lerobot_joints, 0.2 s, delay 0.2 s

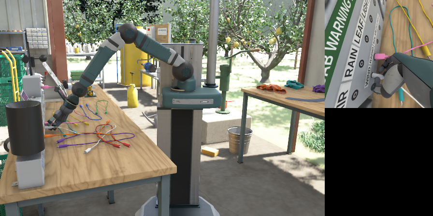R joints 75 50 93 1 118, 257 -654 37, 69 -53 -50, -67 -22 -71, 8, tips 18 31 106, 18 64 107, 6 43 75. Torso joints 657. Base. Camera 1569 -141 482, -97 2 -25, 2 100 1
{"j1.pos": 75.1, "j2.pos": 50.5, "j3.pos": 93.3, "j4.pos": 1.4, "j5.pos": 117.7, "grip.pos": 8, "thumb_x.pos": 17.5, "thumb_y.pos": 31.1, "thumb_z.pos": 106.3, "index_x.pos": 17.8, "index_y.pos": 64.3, "index_z.pos": 107.1, "middle_x.pos": 5.8, "middle_y.pos": 43.4, "middle_z.pos": 74.5, "t1.pos": 656.7, "forward.pos": 0.0, "left.pos": 0.0, "turn_left.pos": 0.0}

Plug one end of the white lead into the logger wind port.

{"j1.pos": 74.9, "j2.pos": 49.1, "j3.pos": 97.5, "j4.pos": -1.4, "j5.pos": 117.9, "grip.pos": 8, "thumb_x.pos": 17.4, "thumb_y.pos": 31.3, "thumb_z.pos": 106.3, "index_x.pos": 17.4, "index_y.pos": 64.5, "index_z.pos": 107.9, "middle_x.pos": 5.5, "middle_y.pos": 44.1, "middle_z.pos": 77.6, "t1.pos": 656.4, "forward.pos": 0.1, "left.pos": 0.0, "turn_left.pos": 0.0}
